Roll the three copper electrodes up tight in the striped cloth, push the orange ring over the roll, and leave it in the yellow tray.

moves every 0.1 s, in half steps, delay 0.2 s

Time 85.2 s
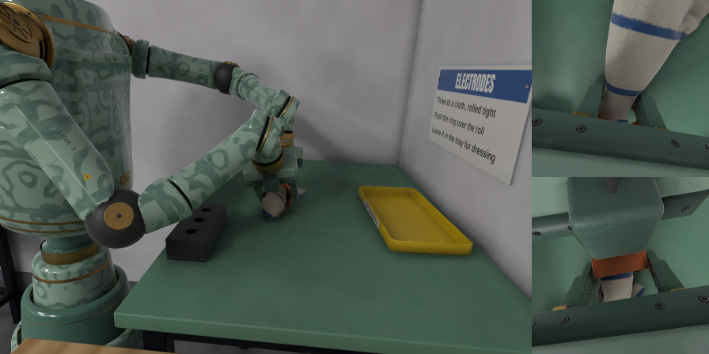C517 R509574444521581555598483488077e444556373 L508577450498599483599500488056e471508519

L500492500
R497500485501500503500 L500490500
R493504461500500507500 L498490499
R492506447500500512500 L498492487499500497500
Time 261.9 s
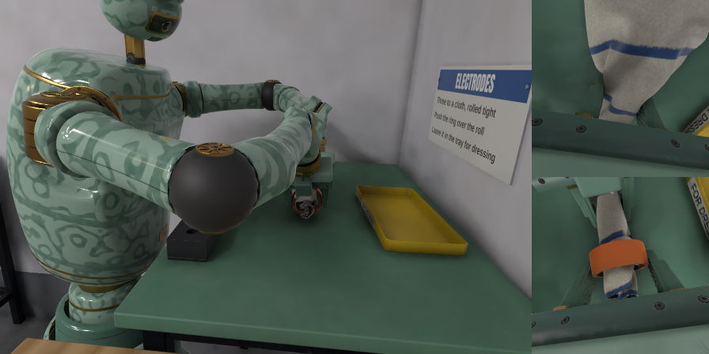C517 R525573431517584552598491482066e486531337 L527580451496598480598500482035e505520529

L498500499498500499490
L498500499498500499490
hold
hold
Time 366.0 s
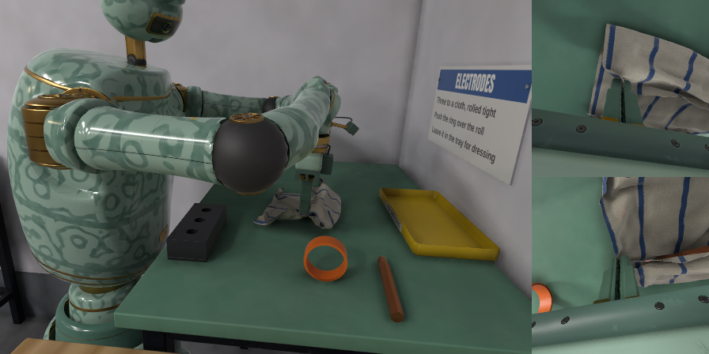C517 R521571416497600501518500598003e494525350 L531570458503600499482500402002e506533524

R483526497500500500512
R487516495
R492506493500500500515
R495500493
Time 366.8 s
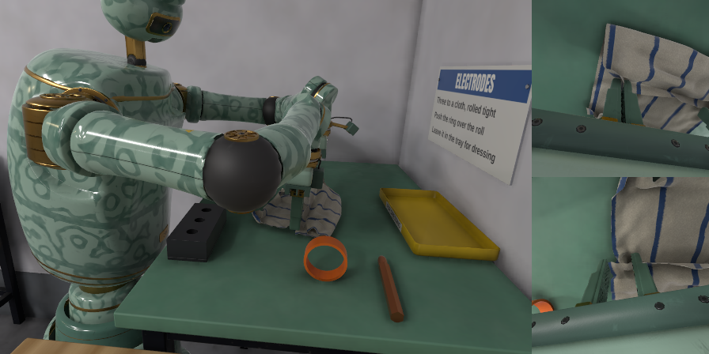C517 R517577414497600501518500598030e493527346 L532570458503600499482500402002e506533524

R495450504498500483483 L539456497497500482500
R499452509496500475500 L549454496496500479500
R501456510494500474500 L554460494496500479500e503500483
R502472508497500482500 L561474491498500480500e504514477
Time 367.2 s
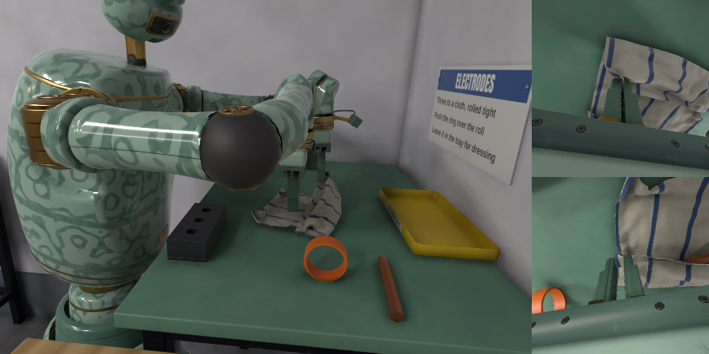C517 R515566414506600500518499598010e492519346 L538564457512599498482500402002e507530523

L568488491498500480500
R500500500 L571496490496500479500
L566496490496500479500
L538496494
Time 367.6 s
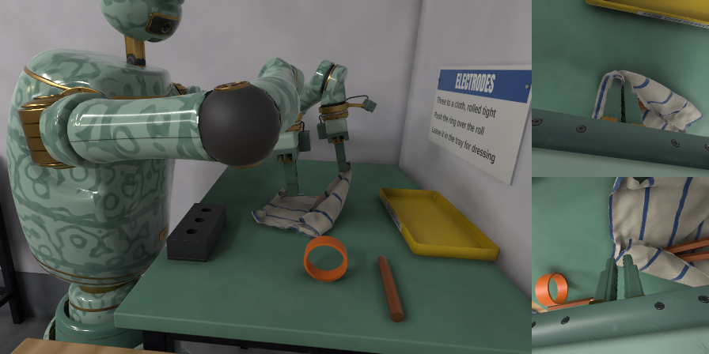C517 R516561415517598498518499598010e492516347 L552559455526597495482500402002e508533517

L513498498500500493500
hold
hold
L499498502
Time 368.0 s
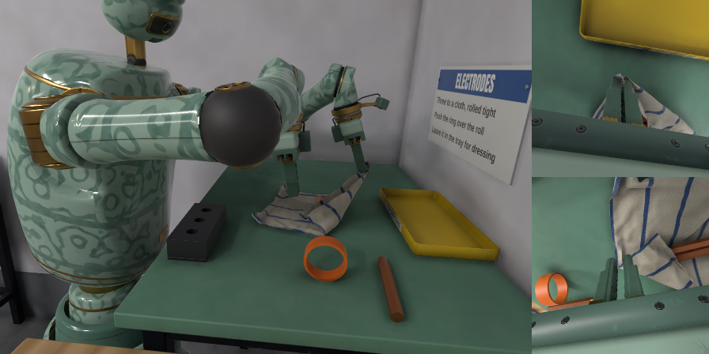C517 R516561415517598498518499598010e492516347 L559559454534594494482500402002e508535515

hold
hold
hold
R510514522500500504515
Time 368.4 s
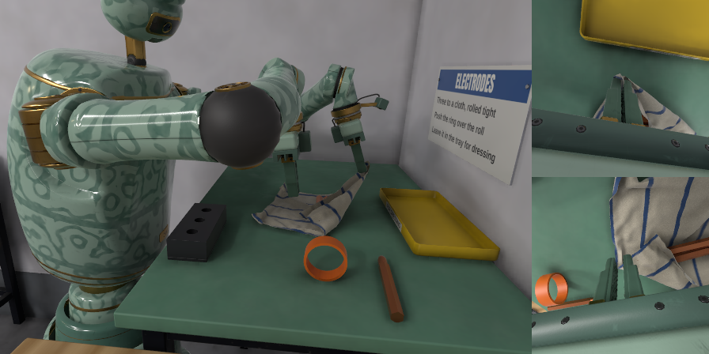C517 R516561415517598498518499598010e492516347 L559559454534594494482500402002e508535515

R521528544499500509531
R524534554501500510500e526534555
R523534553503500511507
R518532541502500508500
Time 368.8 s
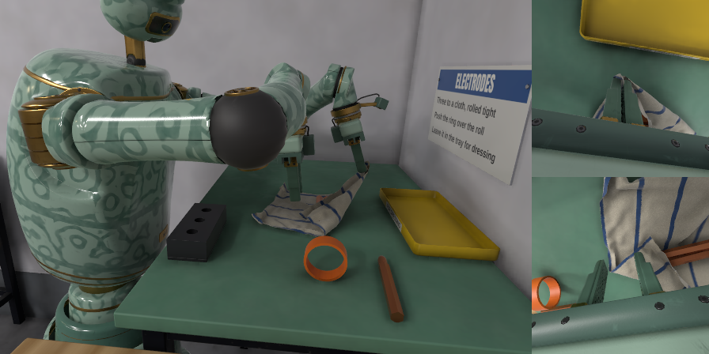C517 R519565422512599497518501598041e496520355 L559559454534594494482500402002e508535515

R512530530502500504500
R508530518
R502530508
R499530502
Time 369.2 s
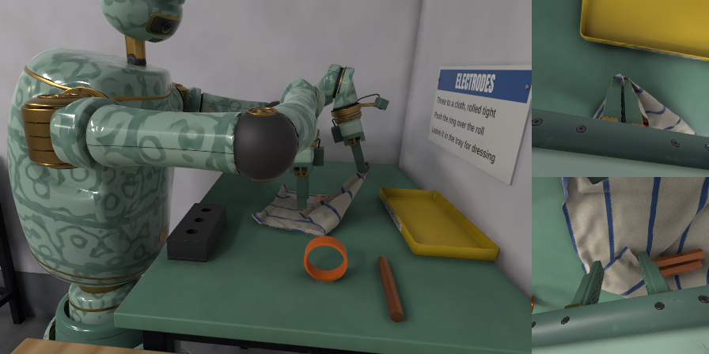C517 R523573430507600499518500598048e499526362 L559559454534594494482500402002e508535515

R499528502
R500516500
R498504499500500500476
hold
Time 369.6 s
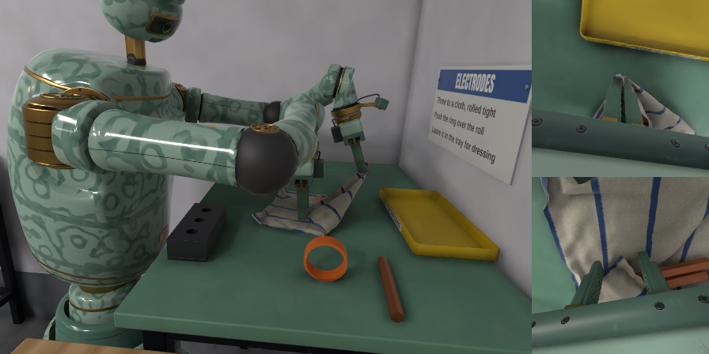C517 R523579431507600499518500598048e499530362 L559559454534594494482500402002e508535515

R501498503500500500460
R502498504500500500490
R501498503500500500495
hold
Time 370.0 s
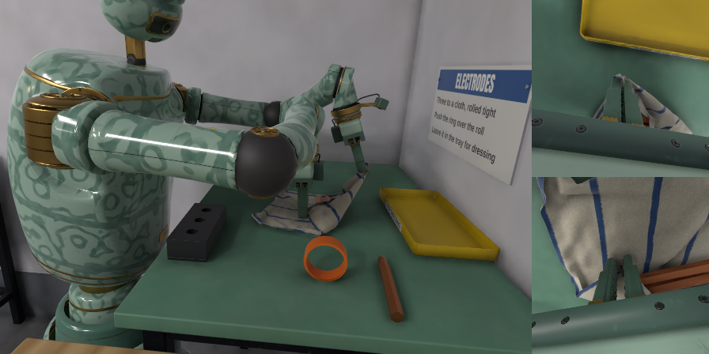C517 R523579431507600499518500598004e499530363 L559559454534594494482500402002e508535515

hold
R498500499
R499496497
R502482492
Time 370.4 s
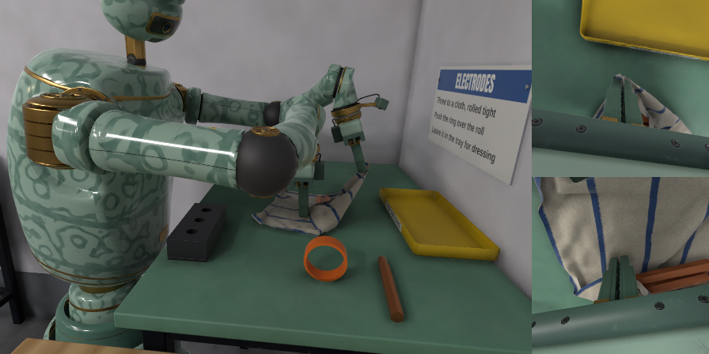C517 R523579431507600499518500598002e499530363 L559559454534594494482500402002e508535515

R508466486
R511460485
R510462487
R507476492
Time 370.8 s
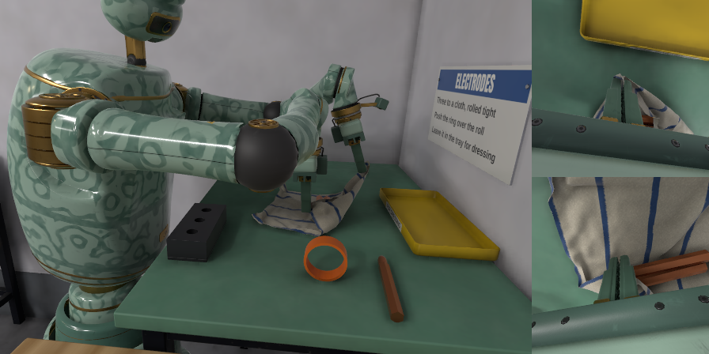C517 R525573428507600499518500598002e499526361 L559559454534594494482500402002e508535515

hold
hold
hold
R519480479498500492500 L500500500
R540462459497500485500 L502502501
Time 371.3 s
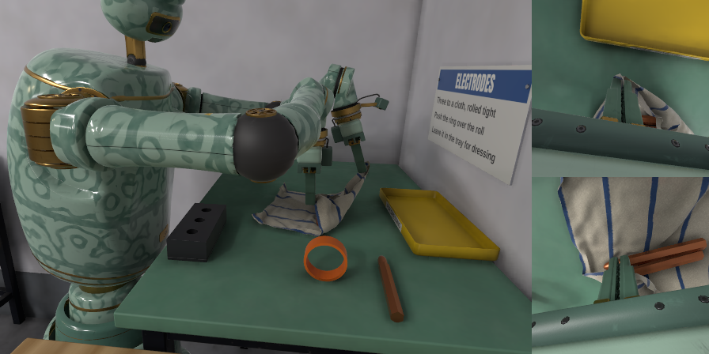C517 R526570427507600499518500598002e498524360 L559559454534594494482500402002e508535515

R548460454497500482500 L504504500
R551468456497500482500 L506508501
R559488462497500482500 L511514502
R565508468497500482500 L513518501
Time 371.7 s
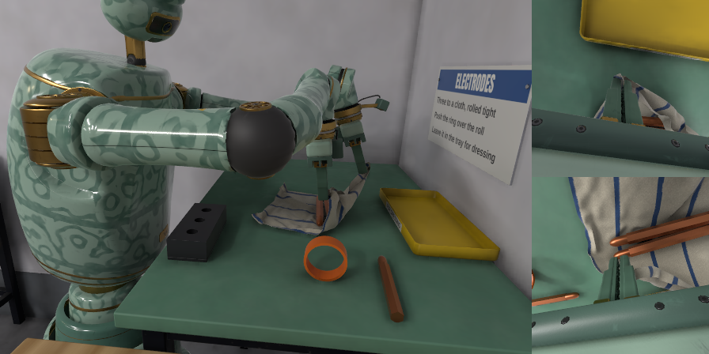C517 R535563419518598497518500598002e497521355 L560560454534594494482500402002e508536515

R569520473496500479500 L516522500
R567528476497500482500 L519526499
R551528484498500487500 L517528498
R537528489501500491500 L516530500499500497500
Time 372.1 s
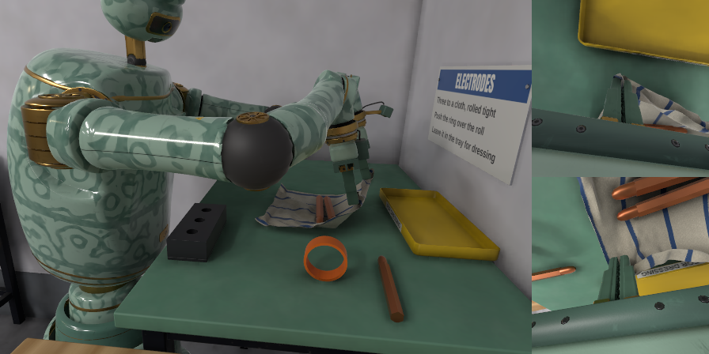C517 R549566412530595494518500598002e496528355 L564565454533594494482500402002e508540513

R530526492500500493500 L513530501500500496500
R529528494 L513530501500500496500
R529528494499500497500 L514530499499500495500
R526526494500500496500 L514528499
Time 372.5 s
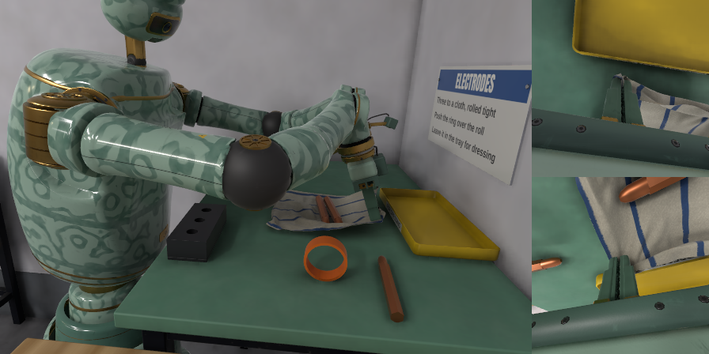C517 R558572409535593494518500598002e497533356 L568572454535593494483500402002e507544512

R516514496 L507516500
hold
R498498499
L497500501
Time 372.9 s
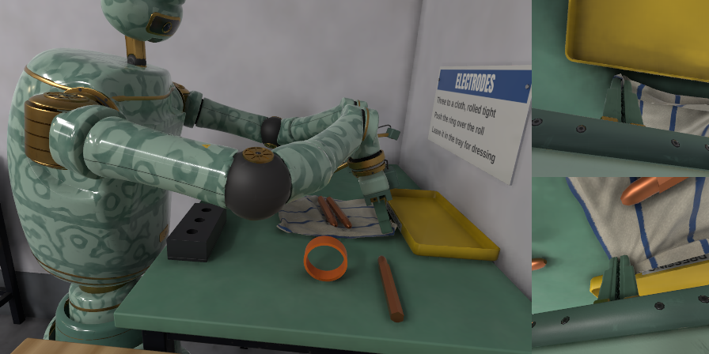C517 R563577408537593494518500598002e497536357 L570576454537593493483500402002e506546511

R500500500
R503504499 L501504503
R504508498498500499513 L502510504500500500513
R503508495 L503508506
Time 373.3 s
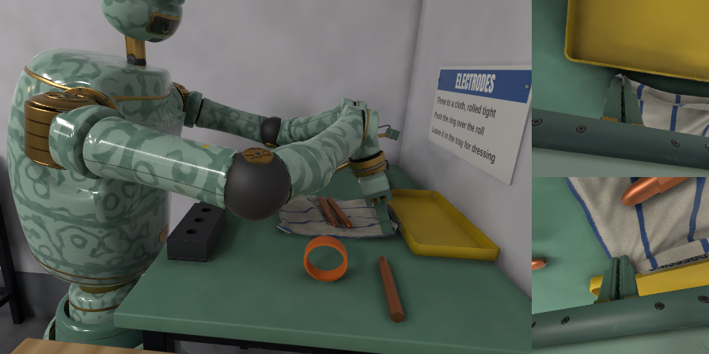C517 R563577408537593494518500598002e497536357 L570577454537593493482500402002e506547512

R501504491500500500524 L502502508500500500518
R499500490 L501500510
R499500490 L501500510
R500498488 L501498514
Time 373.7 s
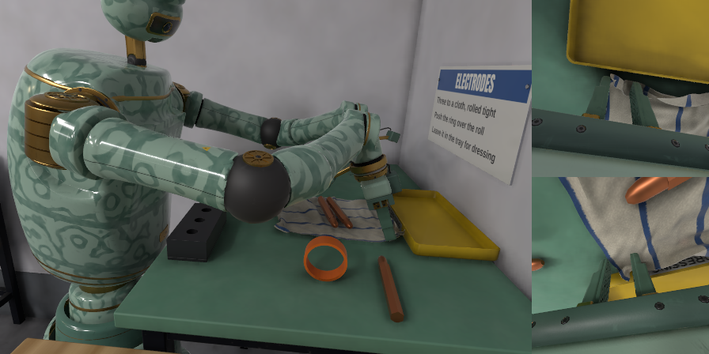C517 R564579407537593493518500598030e496537356 L571578456537593493482500402030e506547513

R496490486 L501492519
R490466490501500503500 L497472517501500503500
R481442496501500505500 L490452513500500504500
R462432501503500511500 L481444517500500507500
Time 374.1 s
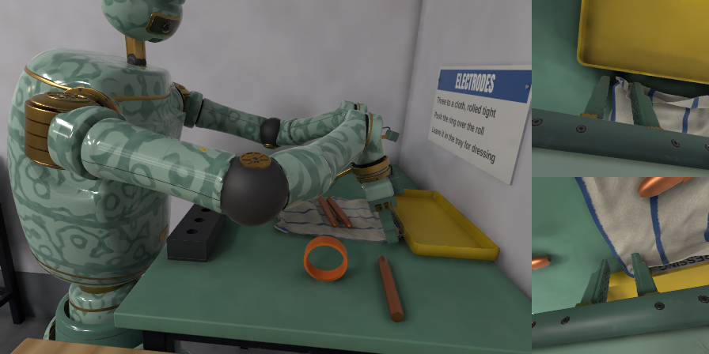C517 R563577404536593493518500598030e496536354 L571577459536593493482500402030e506546515

R443434506502500517497 L470442524501500510500
R425438510502500520500 L456446537504500514500
R412440509505500524500 L442450547503500518497
R406440510503500527500 L435452552502500520500
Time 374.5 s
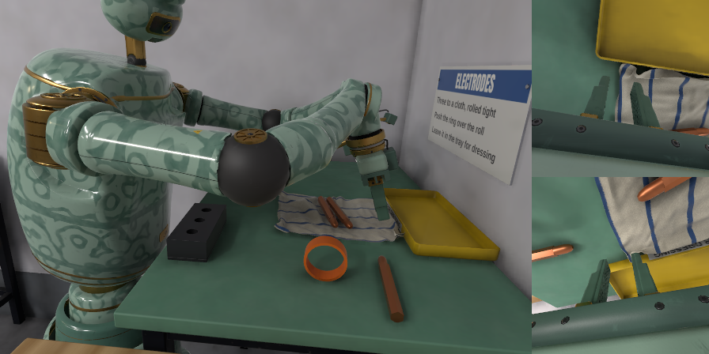C517 R554563405528596495517500598027e495525351 L566565464531595494482499402030e506539520

R412444512502500524500 L433452556504500521500
R445466507502500517500 L433452556504500521500
R478488501 L438456552504500521500
L463474532
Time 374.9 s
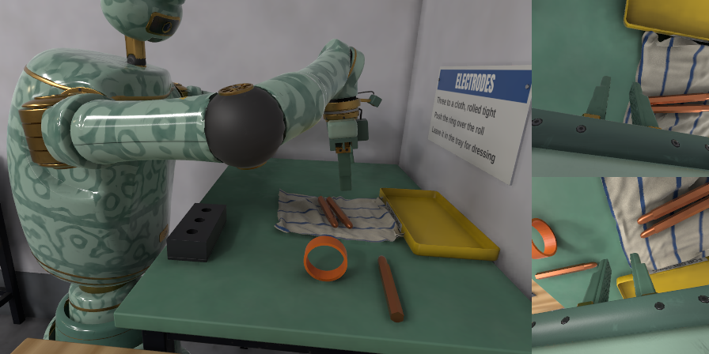C517 R535551407513599498517500598027e493513348 L552555476518598496482500402027e503527534

L487490511
hold
hold
R469528517501500505494 L469522482501500505496
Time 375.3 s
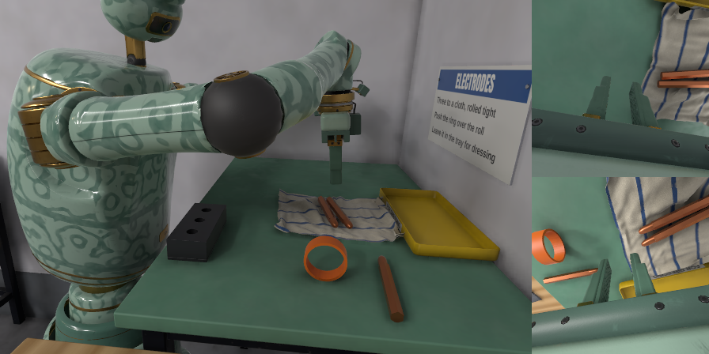C517 R534551407510599498518500598027e493513348 L545550481511599498482500402027e502523537

R441558533503500511490 L440546463501500510492
R432568537502500513500 L430554457503500511500
R432568537502500513500 L429554459503500511497
R444564532503500511500 L429554459500500512500
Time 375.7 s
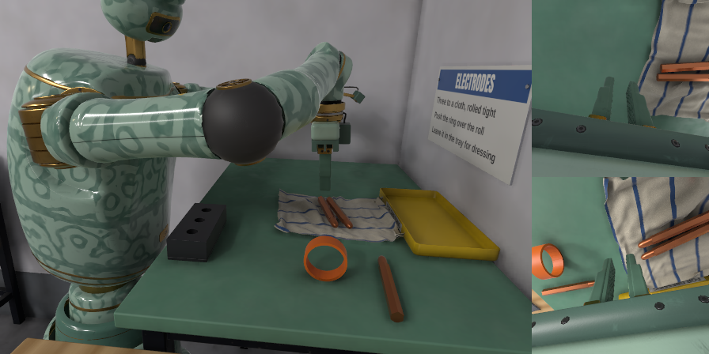C517 R526559412505600499518500598017e493518348 L537557476506600499482500402019e502525537

R457560526502500508500 L434552459501500510500e506532482
R467556520e504544509 L446550462501500505500
R477550516e502542508 L455546467
R487534511e501528505 L462544471499500502500
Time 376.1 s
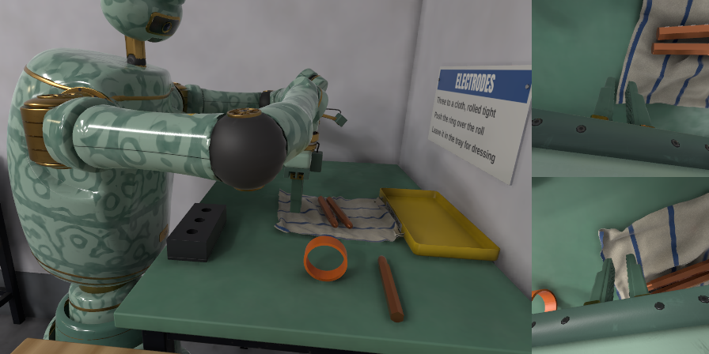C517 R515573418498600500518500598017e494526350 L522569467499600501482501402016e503532533

R495516504 L468540475
R498510499 L481528484
R498510499500500500497 L494516494
R500506500500500500509 L498510499
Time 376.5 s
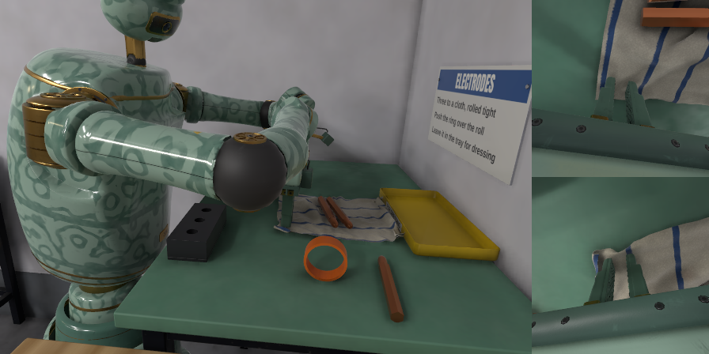C517 R513580420498600500518500598017e495531351 L515578461498600501482500402016e504538530

L499510502
hold
L500502500
hold
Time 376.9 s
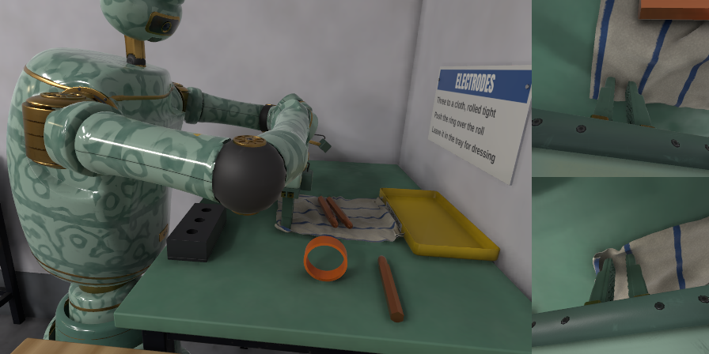C517 R513581420498600500518500598016e495531351 L515580461498600500482500402016e503539530

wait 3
R487502502 L491502504
R475504504 L480502507
R470504503 L474502508
R470502503 L474502508500500500503
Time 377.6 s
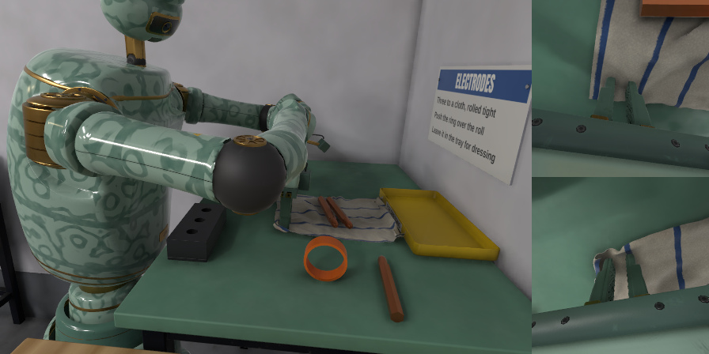C517 R511581420499600500518500598016e494531350 L513580461498600500482500402016e503539531

R470502503 L475502507
R470504503500500500503 L475502507
R468504502 L474502508
R468502502 L474502508
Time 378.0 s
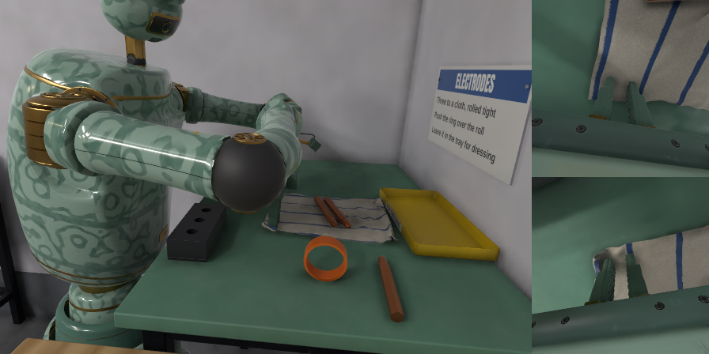C517 R505581421499600500518500598019e494530350 L508580463499600500482500402018e502539533

R469502505 L474502508
R469502505 L474502508
R470502503 L476502509
R473502503 L476500509
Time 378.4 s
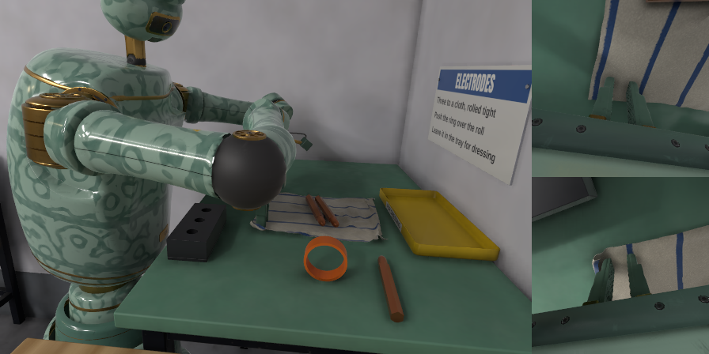C517 R498581422499600501518500598019e494529350 L502580464499600500482500402018e502538535

R480492502 L483492506
R491478499499500502506 L495476504502500501507
R506454494 L510450506
R515434490499500502506 L525430512500500500511e500452512
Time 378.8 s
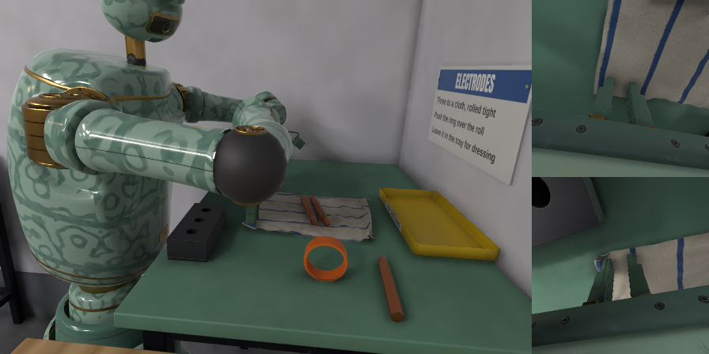C517 R494579423499600500517500598024e495527351 L499578466498600500482500402020e501535536

R521428487500500500500 L536424521e495452516
R531430483501500498505 L544428528499500497505
R551436476499500495500 L559438539498500492500
R567442472497500489505 L573446549498500487504
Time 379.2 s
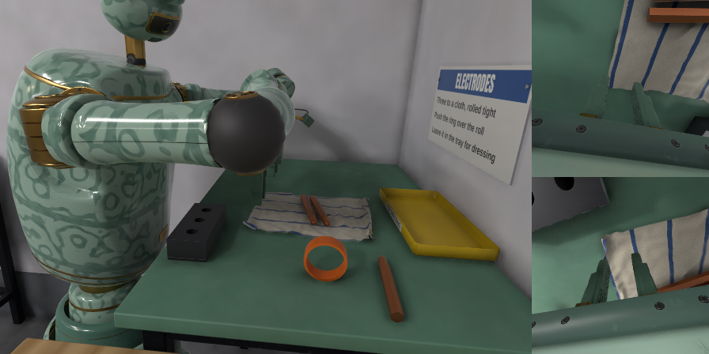C517 R500564420499600501518500598035e493516348 L507563470499600500482500402036e501524540

R577446471497500485500e492480493 L577450554499500486500
R575452470497500485500e494486494 L572454551498500487500
R546472480497500489500e497490498 L544472532500498493500
R513490494e500500500
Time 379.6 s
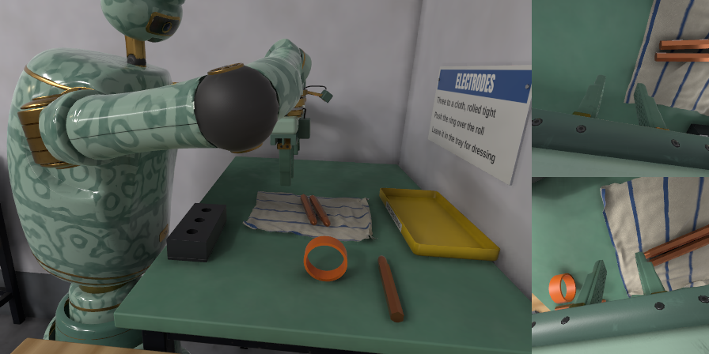C517 R516551413509600499517500598040e491510346 L523551481508600498482499402040e496520546

Re500500500
L498500499501500498500
hold
R503500495500506500500 L499500497500496500503
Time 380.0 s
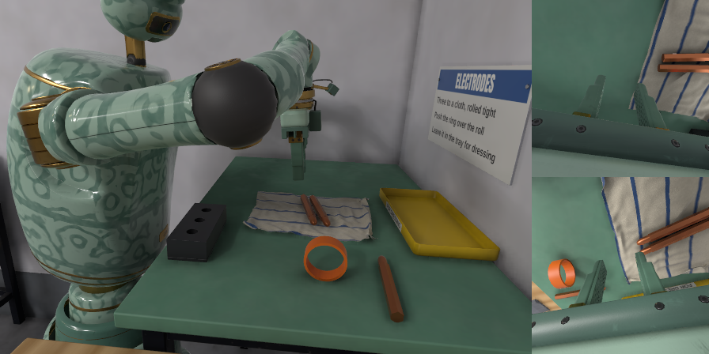C517 R517550412511599498517500598040e491510346 L525550482510599498483500402040e496520547

R521504464502530504500 L500506488497470501500
R537506432503554506500 L501510478497442501503
R544506417505566507500 L501512470497432501500
R545506415506568506500 L501512470496430502500
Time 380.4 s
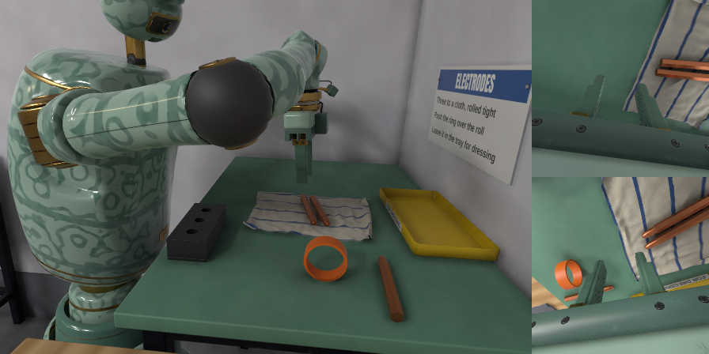C517 R522551405507600497539500592040e488509342 L526552480510600499506499400046e497518545

R546508418503568506500 L501512475496430502500
R546510420503568506500 L499512474496430502505
R545522427507566504500 L500512472495430501500e511484474
R545536431508566502500 L500512472496430500503e510486476
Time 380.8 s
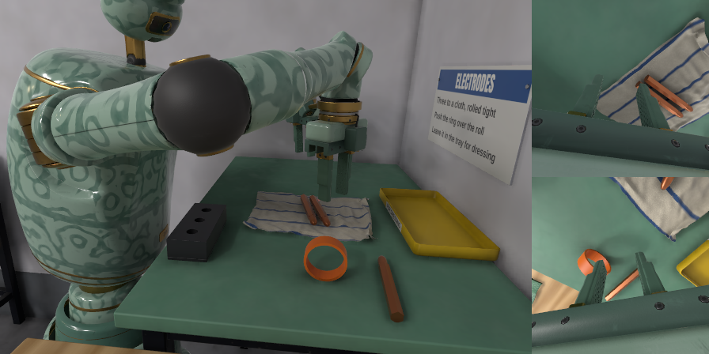C517 R532553386501600499580500560040e483509335 L526555474507600502557497418051e499512540

R543550437508566502500 L500512472497430501500e509486477
R545556443508566502500 L502512473496430502503e508482475
R544560445509568501500 L502512473495430501500
R541556450509562501500 L500512472495430501503
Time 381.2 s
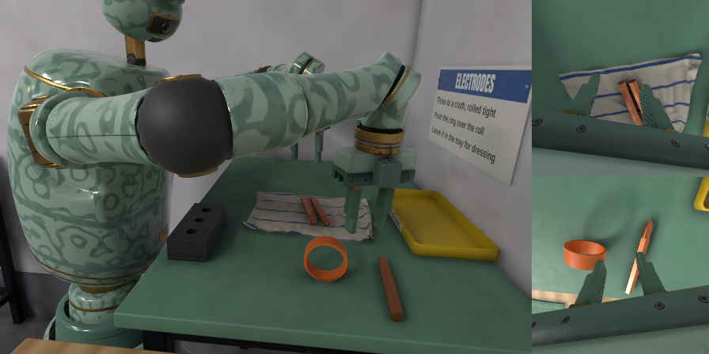C517 R543564372499600506599500512040e481515331 L526558467505600503591497460057e501509534

R525534468505538499500 L500512472496430502500
L500512472496430502503
R499500502 L500512472495430501500
L501514470495438501500
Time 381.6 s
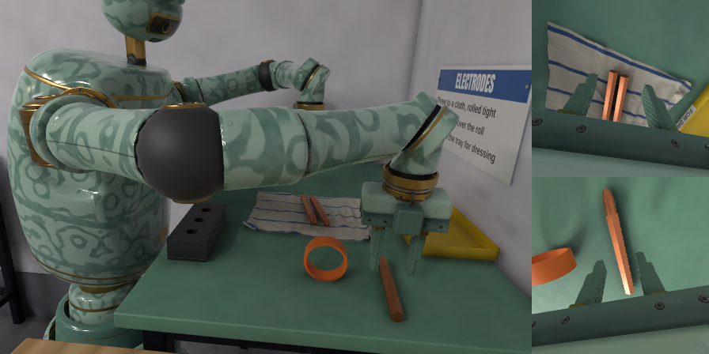C517 R548572364502599510598500482040e481519330 L527561461501600502599498514063e503505528

L501524454497476501500
L503534439499518502500
L502542429500548500500
L502542429498560499500
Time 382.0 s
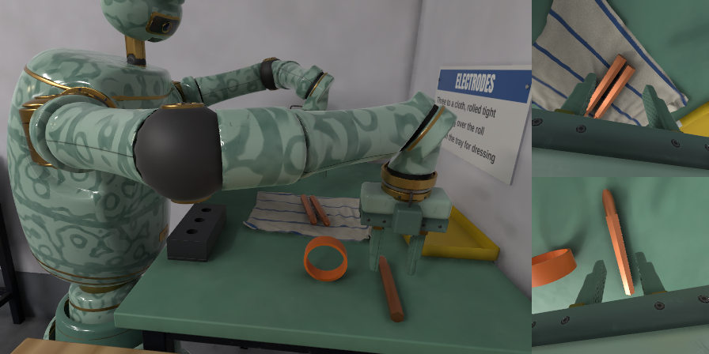C517 R548572364502599510598500482040e481519330 L527566451500600500594500533063e506506519

L500526456498540499500
L498508487498516499500
hold
hold
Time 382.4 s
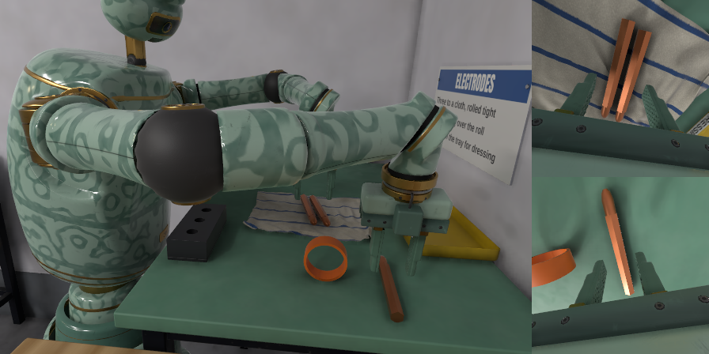C517 R548572364502599510598500482040e481519330 L528572441500600500600500505063e508513511

R500522500500500500495 L506520497500500500497
R500542500 L509536496500500500496
R502536501 L506530497
R500516500 L503514499
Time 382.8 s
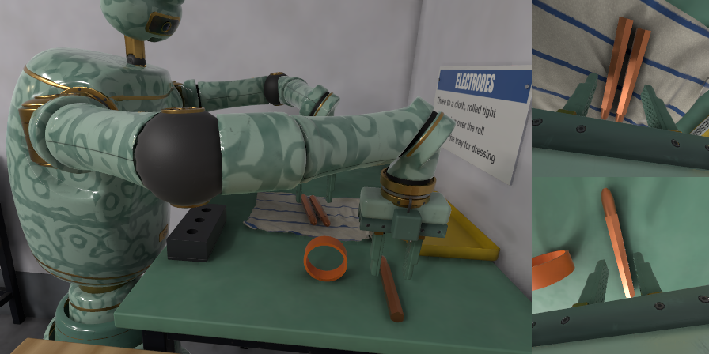C517 R548577365502599510598500482035e481522330 L529577441499600500600501505059e509516510

R497508501500500500500 L499506502501500498500
R497508501 L499506502
R499506502 L498506499
R501502503500500500483 L499502497500500500488
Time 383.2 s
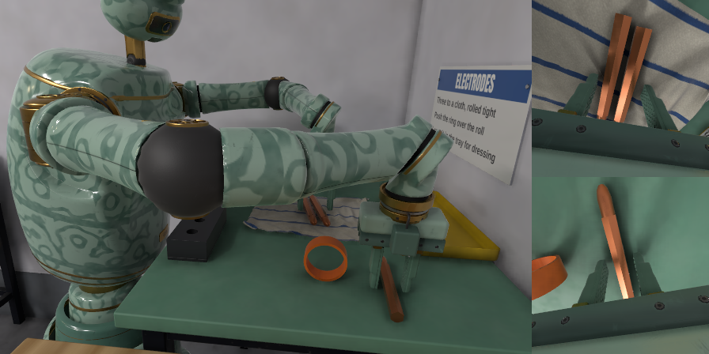C517 R548580365502599510598500482035e481524330 L529579441500600500600500505059e509518510

R500498504
R498498503500500500480 L500498500500500500487
R499498502
R501498503 L500498500500500500489
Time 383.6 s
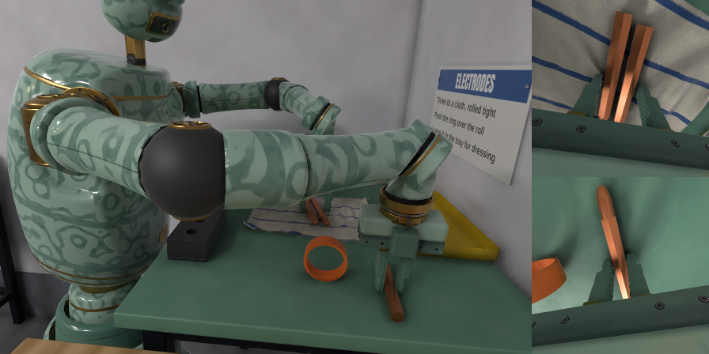C517 R549580365502599510598500482018e482524330 L530580440500600500600500505036e509518509

R500498504
R500498504 L502500501
R501492503 L503502499
R499484502 L505502499
